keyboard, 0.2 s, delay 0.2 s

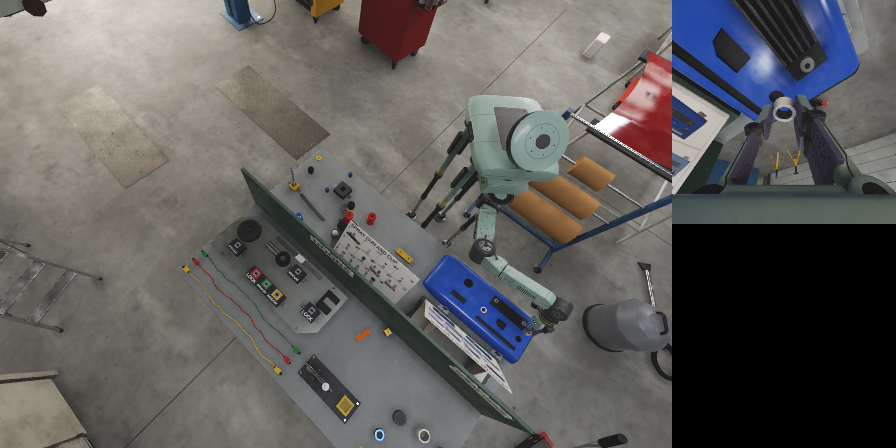R 967 1422 84, 4 96 -28, 99 -1 12, 27. Base. Camera 1581, 4 92 39, 100 -5 0

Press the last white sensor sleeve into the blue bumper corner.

> a1 f12 s3 x10
